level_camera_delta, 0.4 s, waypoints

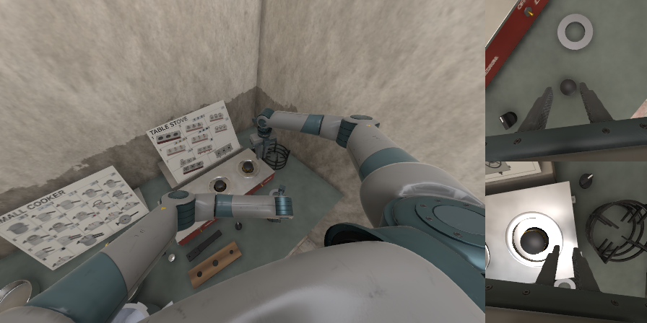R 102 700 590, 0 100 0, 93 0 36, 26. L 141 789 288, 2 97 25, 99 1 -10, 54. Base. Camera 852, 0 79 62, 100 0 0

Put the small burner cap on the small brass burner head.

R608505549499550499501 L503510501500502499500 B500500500
